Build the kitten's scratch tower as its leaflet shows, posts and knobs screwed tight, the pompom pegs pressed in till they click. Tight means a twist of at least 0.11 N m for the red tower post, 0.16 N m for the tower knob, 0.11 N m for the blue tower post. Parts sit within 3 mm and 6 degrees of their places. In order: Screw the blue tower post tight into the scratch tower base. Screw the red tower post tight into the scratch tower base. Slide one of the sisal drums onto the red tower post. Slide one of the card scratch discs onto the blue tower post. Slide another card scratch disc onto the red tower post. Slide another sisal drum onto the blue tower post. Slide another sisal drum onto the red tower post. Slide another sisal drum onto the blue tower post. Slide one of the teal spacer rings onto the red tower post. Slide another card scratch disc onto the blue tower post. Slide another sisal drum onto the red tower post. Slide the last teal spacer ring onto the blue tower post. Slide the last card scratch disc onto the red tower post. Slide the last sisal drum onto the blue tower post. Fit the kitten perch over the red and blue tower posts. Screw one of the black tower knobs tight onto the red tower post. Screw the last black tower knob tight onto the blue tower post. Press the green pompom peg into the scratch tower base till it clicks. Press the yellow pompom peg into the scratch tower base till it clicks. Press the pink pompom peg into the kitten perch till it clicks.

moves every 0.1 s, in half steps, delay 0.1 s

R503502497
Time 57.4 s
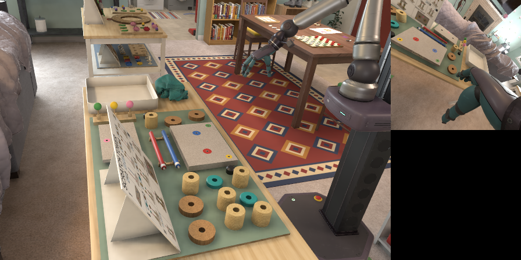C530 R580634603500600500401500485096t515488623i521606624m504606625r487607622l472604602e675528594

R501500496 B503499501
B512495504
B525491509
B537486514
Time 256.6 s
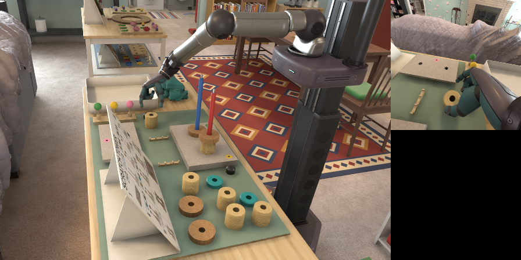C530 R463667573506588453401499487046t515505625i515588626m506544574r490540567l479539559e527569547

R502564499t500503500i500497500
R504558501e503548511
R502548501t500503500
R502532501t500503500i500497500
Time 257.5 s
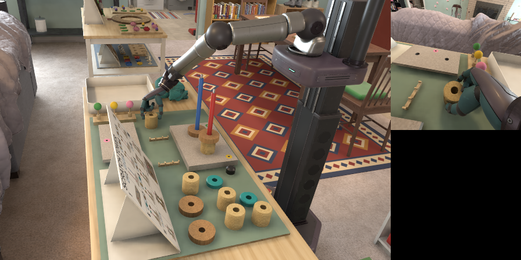C530 R463681573506588454401500487037t515511625i515582626m506544574r490540567l479539559e527580551

Rt500501500i500498500r500500499
R502498501500498500500t500506499i500493499m500500499r500500498l500500499
Rt501511499i501487499m500500497r500500497l500500497
Rt501512499r500500497l501500497
R502494501t501514498i501486498m500500497r500500497
R502472501t501515498m500500497r500500497l501501498
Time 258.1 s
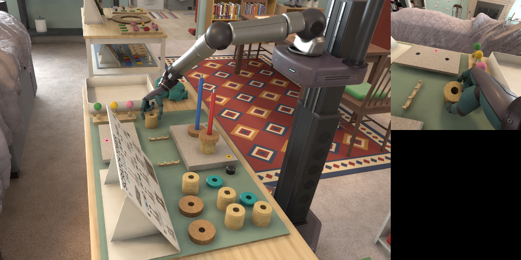C530 R463681573507588454401500486035t515512624i515580626m506544571r490540564l479539557e527580551

R504444501499502502500m500500497r500500497l500500498
R513412497m500500497r500500497l500500498
R525390490500506500500t501514499m500500497r500500497l500500498
R544382483500508500500e514406440
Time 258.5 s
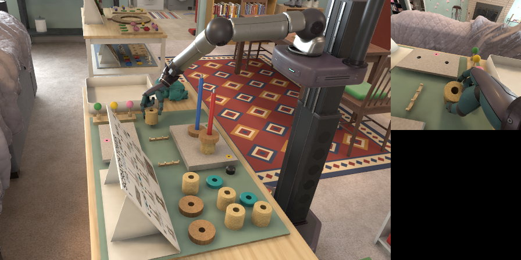C530 R463674573506588454401500487034t515513624i515580625m506544568r490540560l479540555e527574549

R558384476500512500500m500500497r500501498l500501498e525400430
R567388474500512500500e533402430
R569388473500514500500e540400436
R569390473499514498500t500514498m500501498r499501499l500501499e548398438
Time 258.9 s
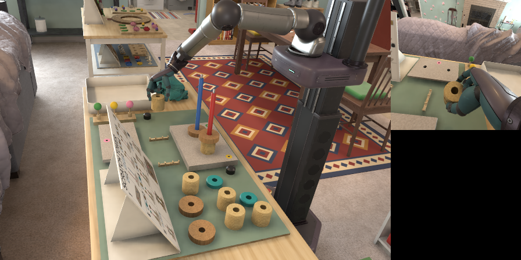C530 R471654569502589454400499493034t515513624i515580625m506544565r490541558l479541552e531557537

R569390473499514498500e554400444
R569390475499514498500e561400448
R571390475500514500500r500501499e569402450
R571390475500514500500e578402455
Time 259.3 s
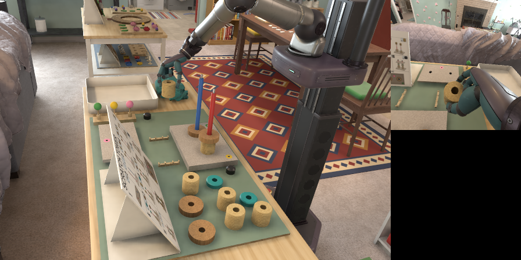C530 R483635565499588453400500502035t515513624i515580625m506545563r490541557l478542552e540539527

R569390473500512500500e588402457
R569392473499512498500e599402464
R569390475499512498500e610402469
R569390475498514499500e625402475
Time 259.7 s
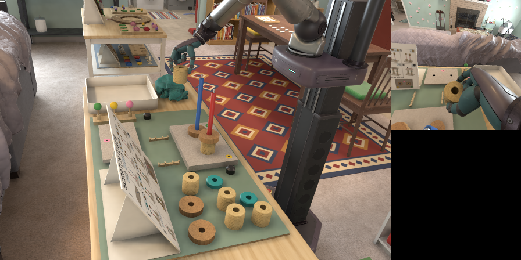C530 R494617560495589454401499510035t515513624i515580625m506545563r490542556l478542551e554522519

R569390475500514500500e638406479
R569392475500516500500e656414484
R568404477500516500500e657430486
R557462480498512499500
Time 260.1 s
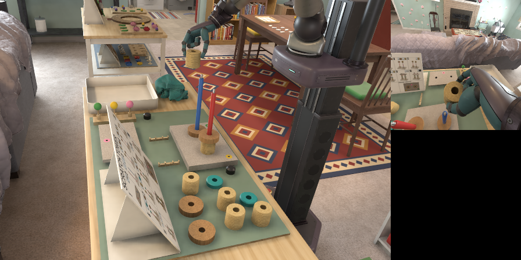C530 R506598555491588454402499519035t515513624i515580625m506545563r490542556l478542551e578506515

R543526487500508500500
R522564494
R508566500501500498500
R501542502
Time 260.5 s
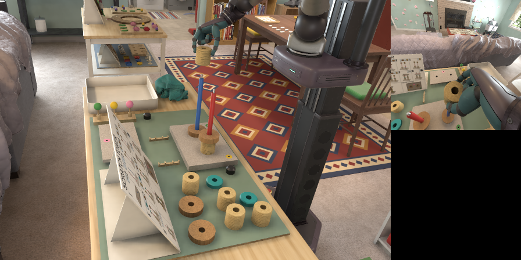C530 R514597552488588455403499525035t515513624i515580625m506545563r490542556l478542551e588503513

hold
hold
R503498503
hold
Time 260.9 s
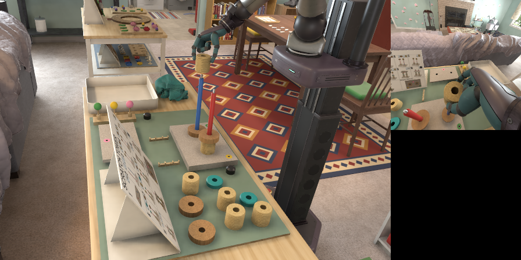C530 R514603552489588455403500524035t515513624i515580625m506545563r490542556l478542551e583505512

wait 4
R501498504
hold
hold
hold
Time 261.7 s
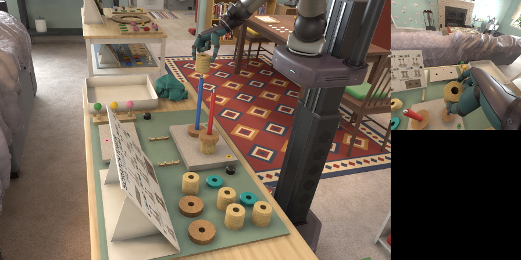C530 R514603552489588455403500524035t515513624i515580625m506545563r490542556l478542551e583505512

R502512501
R504524499e479522486
R504534501
R501536502
R501536502
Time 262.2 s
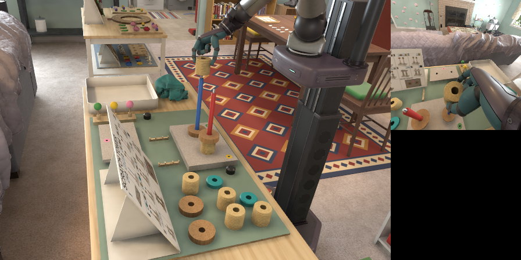C530 R514606552489588455403500524035t515513624i515580625m506545563r490542556l478542551e580508511

R501536502
R503536503
R503538503e468538487
R503550503e459550485
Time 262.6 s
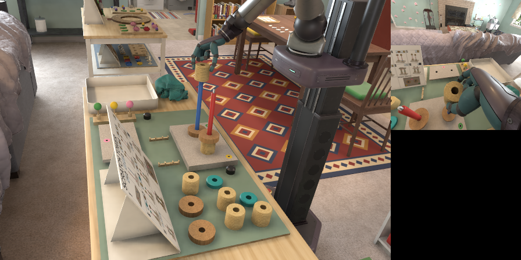C530 R514612552489588455403500524035t515513624i515580625m506545563r490542556l478542551e574513510

R501566502e446566484
R501588502e434584484
R501604504e429600487
R501612504e432610490
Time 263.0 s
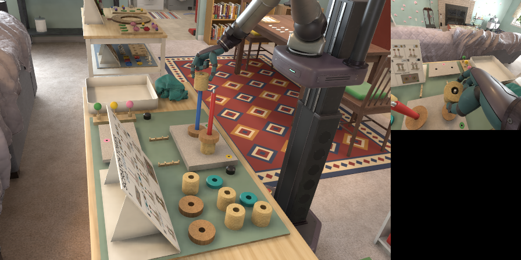C530 R514623552489588455403500524035t515513624i515580625m506545563r490542556l478542551e566523507

R503614505e440614492
R503614503e447612496
R503614503e457612499
R501612502e464608505
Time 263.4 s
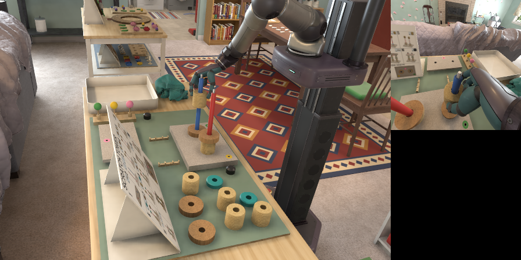C530 R514643552489588455403500524035t515513624i515580625m506545563r490542556l478542551e555543506

R501608502e472600505
R501588502
R503566503
R503544503
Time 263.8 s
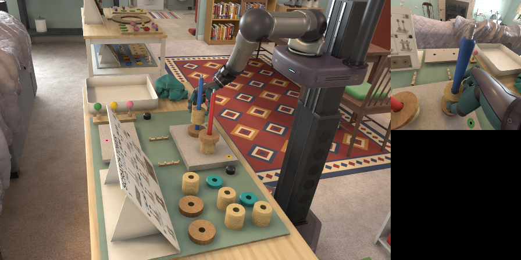C530 R514662552489588454403500524035t515513624i515580625m506545563r490542556l478542551e549560506

R501532502
R501520502
hold
hold
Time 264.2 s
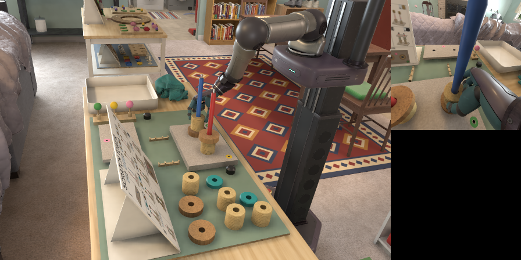C530 R514668552489588454403500524034t515513624i515580625m506545563r490542556l478542551e548565508

hold
R501498502500502500500t500510499i501489499r500501499
Rt500503500i500496500r500501500
Rt500499500i500501500r500499500
R502494501t500497500i500503500r500499500
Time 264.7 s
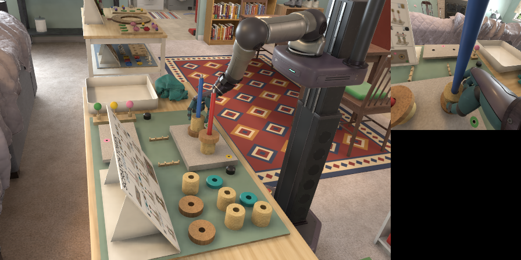C530 R514669552488588455403500525035t515513624i515580625m506545563r490543556l478542551e548565508

R502470501t500495500i500505500e507480496
R502440501t500493500i500508500m500499505r500500503l500499501e512452493
R501404502t500495500i500505500m500499506r500499504l500498505e522420489
R501380502m500500507r500499508l500499504e529392491
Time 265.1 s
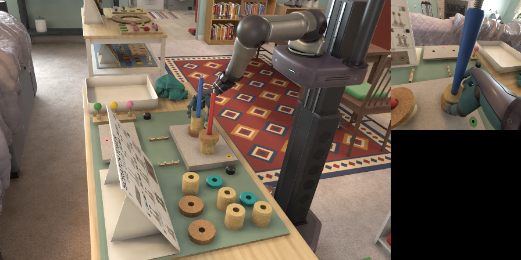C530 R514665552488588455403500525043t515508624i515586625m506545564r490542557l478541551e549562507

R501366502m500500506l500499503e541378492
R501360502m500500505l500500502e550370499
R501362502500498500500r500500502e561368504
R502362499m500500502l501500502e574366509
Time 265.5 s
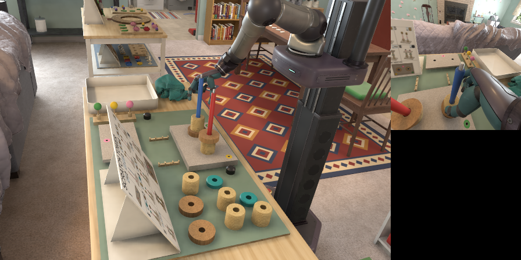C530 R514643552488588455403500525046t515505624i515589625m506544572r490540564l478540556e555543505

R507370481r500500501e600368506
R512384456498496499500l500500502e622378502
R521418421498492499500l500500502e633406490
R526452393500488500500e633436482
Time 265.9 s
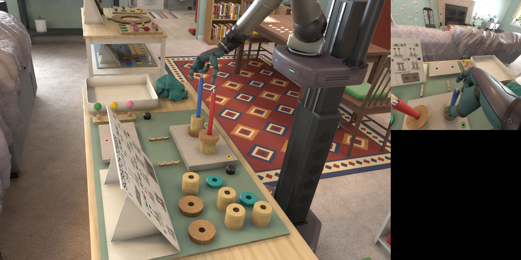C530 R515621549489588455403500524046t515505624i515589625m506544574r490540566l479540558e571520506

R529478375500484500500e628460476
R531488368500484500500l501499500e622474479
R533492368500484500500e615480487
R533492368499486502500e607482494
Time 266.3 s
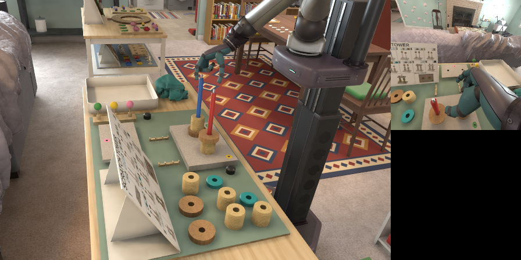C530 R520614529493589454401500516046t515505624i515589625m506544574r490540566l479539560e593511503

R533494370499486502500e597486501
R533494368498486499500e585488506
R533494368498486499500e574490509
R531492368498486499500e563492511
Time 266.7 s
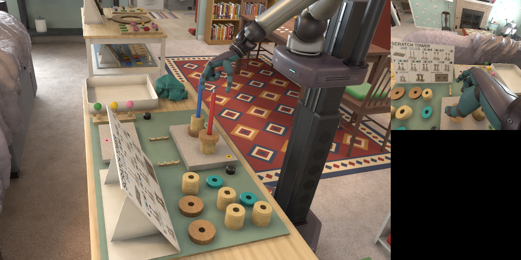C530 R525614506496589454400500508046t515505624i515589625m506544574r490540566l479539559e611508502

R531492368500484500500e551492512
R531492368500484500500e541494511
R531492368500484500500
R533496370500486500500
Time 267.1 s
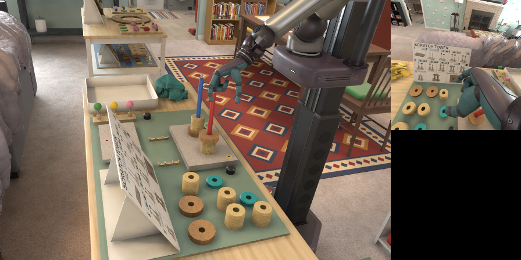C530 R531612483501588453400500499046t515505624i515589625m506544574r490540566l479539559e620506504

R532502372499484502500
R531516378499484502500e506524477
R524552403e515562444
R516590434e523600421
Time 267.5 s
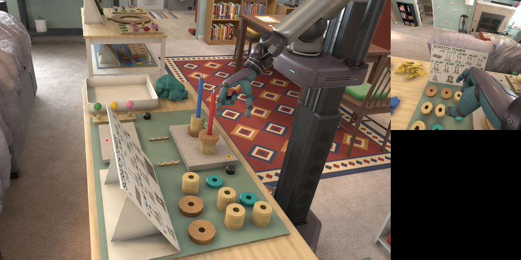C530 R536613460505589454401500489046t515505624i515589625m506544574r490540566l479539559e622507504

R509620467e528634410
R505632489e527648416
R502634501e524652428
R501634504e518654441
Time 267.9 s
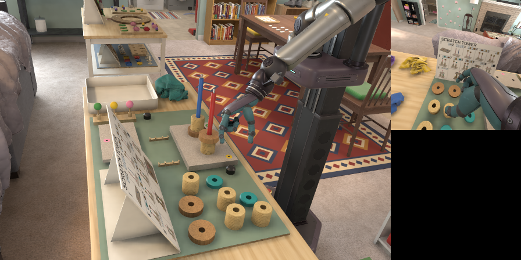C530 R538631451506589454401500487046t515505624i515589625m506544574r490540566l479539559e626526491

R500634506e516652455
R501632504e511644468
R501612504e505624481
R501584502e501590490
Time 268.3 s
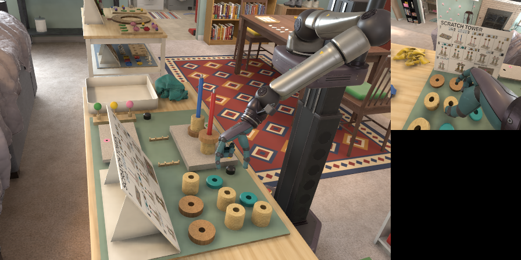C530 R538654451506589454401500487046t515505624i515589625m506544574r490540566l479539559e628552482

R501548504e501554496
Re502522499
R501504502
hold
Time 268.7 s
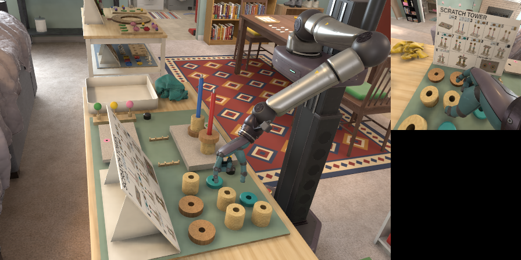C530 R538666451506588454401500487046t515505624i515589625m506544574r490540566l479539559e628563480

hold
hold
R501518502498498499500
R499540502
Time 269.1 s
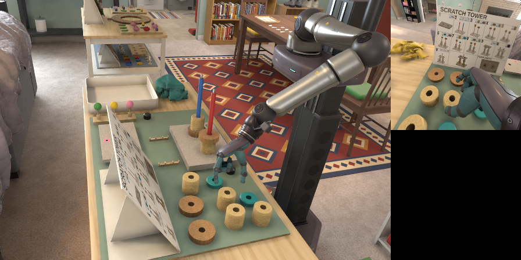C530 R538666451506588454401500487046t515505624i515589625m506544574r490540566l479539559e628563480

R499560502e500562500
R499564502t500505500i500495500e501568502
R501560502e499564504
R501548502i500495500e501548504
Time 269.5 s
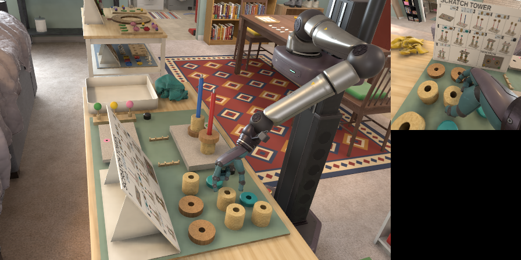C530 R538676451506588453401500486043t515507624i515586625m506544574r490540566l479539559e628572480

R501530502t500504500i500495500e497532503
Rt500504500i500495500e498514501
Rt500504500i500495500
Rt500504500i501500500
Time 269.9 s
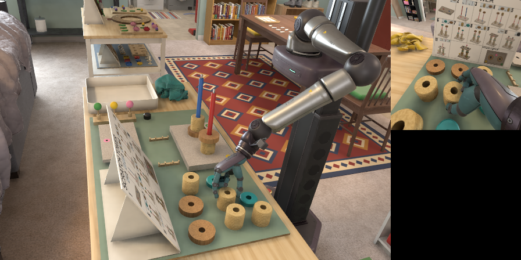C530 R538681451506588453401500486036t515512624i515581625m506544574r490540566l479539559e628578481

Rt501502500i501496500
Rt501507499i501491499m500500498r500500498l500501498
Rt501512499i501486498m500500497r500500497l500500497
Rm500500497
R499498502t501514499i501486499m500500497r500500497l501500497
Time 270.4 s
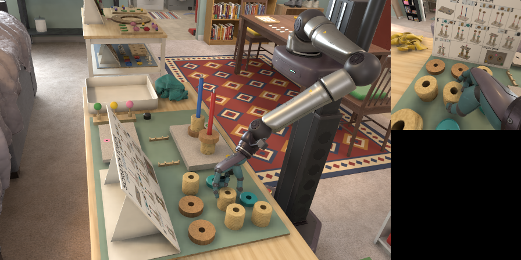C530 R538681451506588453401500487034t515512624i515579625m506544572r490540564l479539558e628578481

Rm500500497r500500497
Rm500500497l501501498
R501484502i501487498m500500497r500500497l500500498e502486499
R501456502501500498500e503460497
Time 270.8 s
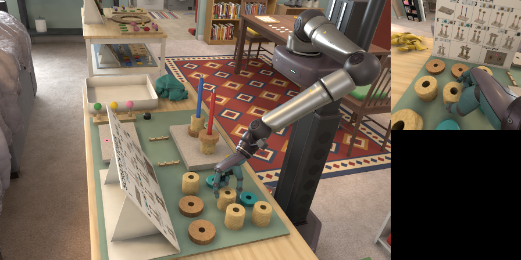C530 R538681451506588453401500487034t515512624i515579626m506544569r490540561l479539555e627578481

R499424512501502498500m500500497r500501497l500500498
R494396529500506500500
R490384551500510500500m500500497l500501499e501394502
R490384570500516500500m500501498r499501499l500501499e502390509
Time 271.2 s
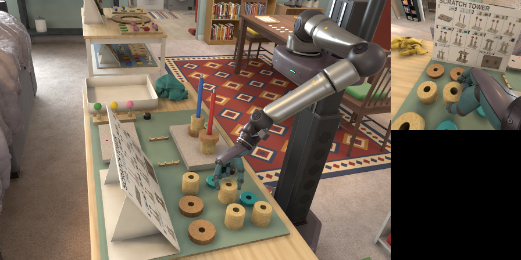C530 R538671453506588453401500488034t515512624i515579625m506544565r491541558l479540553e628568480

R488388582500518500500e503394513
R487390588500520500500e499394518
R484390589500520500500m500500499r500501499l500501499e496392524
R484392589501520498500e492390531
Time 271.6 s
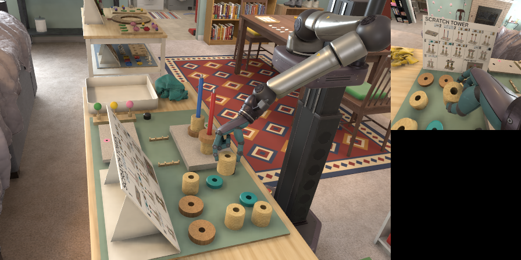C530 R535651465501588453400500498034t515512624i515579625m506545563r490542557l479541552e628550482

R484392589500520500500e490386539
R486392590500520500500e489384549
R486392590500520500500e488380559
R486394590500520500500
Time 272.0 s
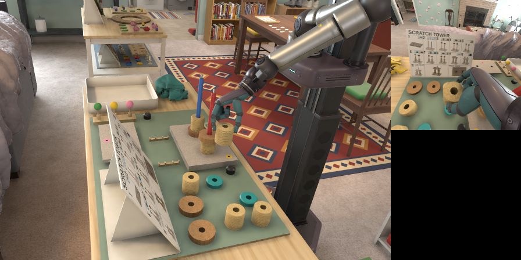C530 R532633480495588453400500510034t515512624i515579625m506545562r490542556l478542551e627531488

R485394587500522500500
R485392587500522500500
R485392587500520500500e491372626
R484392589500520500500e494378645
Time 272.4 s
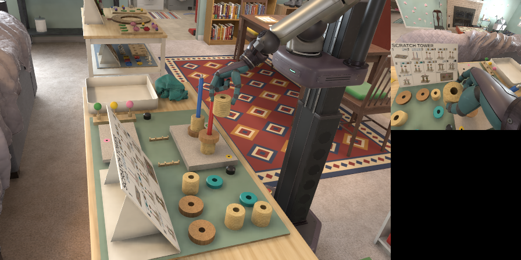C530 R529614495490588454403500522034t515512624i515579625m506545562r490542556l478542551e624509502

R486392590500520500500e497386667
R484392589500522500500e499398688
R487432581500522500500e500438632
R489494565500516500500e495494511
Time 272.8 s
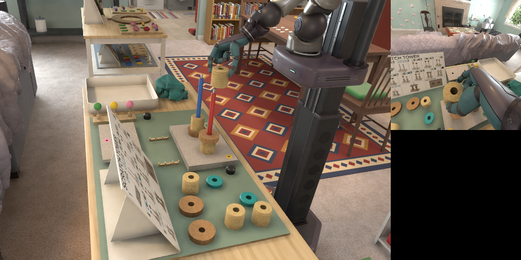C530 R527595510484588456406500534034t515512624i515579625m506545562r490542556l478542551e624489530

R492548544e490542404
R497570520502504501500e484566359
R498560508e485562386
R501534504e490538435
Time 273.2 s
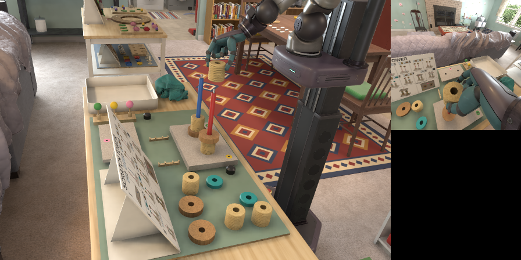C530 R525598519481588457409500540034t515512624i515579625m506545562r490542556l478542551e622491524

Re496516476
hold
hold
hold
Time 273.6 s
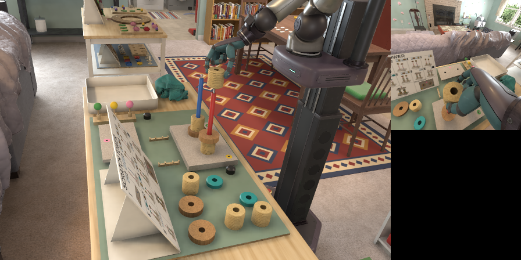C530 R525603519481588457409500541034t515512624i515579625m506545562r490542556l478542551e621496516

R499512502
R499524504
R499534504
R499536502e486548443
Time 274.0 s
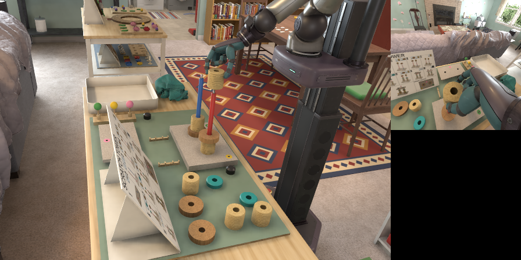C530 R525605519481588457409500541034t515512624i515579625m506545562r490542556l478542551e620498513

R501538502e488550445
R501538504e487552447
R501540504e486554451
R501544502e485560448
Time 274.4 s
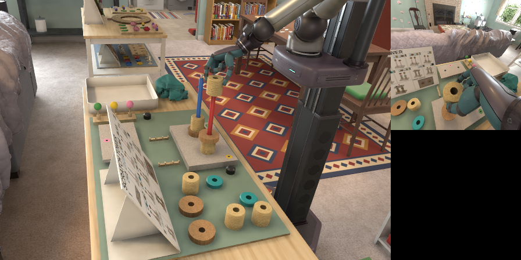C530 R525611519481588457409500541034t515512624i515579625m506545562r490542556l478542551e618507504

R501562502e478584434
R501584502e473614422
R501606504e470640418
R501616504e472650428
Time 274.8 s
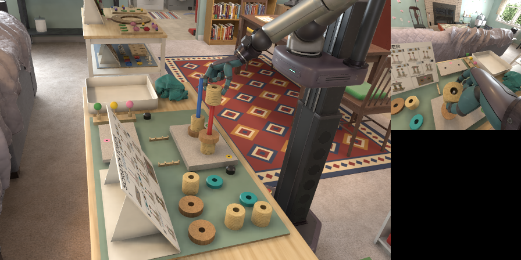C530 R525621519481588457409500541034t515512624i515579625m506545562r490542556l478542551e614520493

R501616504e476648444
R501612504e482638458
R501592504e491612473
R503570503e495586486
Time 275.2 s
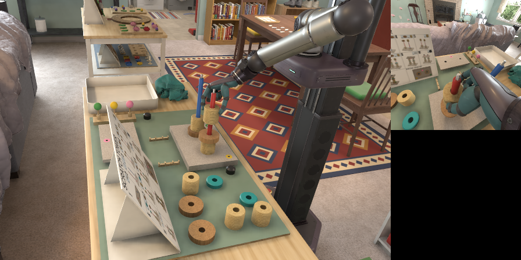C530 R524641519481588457409500541034t515512624i515579625m506545562r490542556l478542551e610546482

R503548503e500556492
R503536503e499540496
Re501522498
R501510502
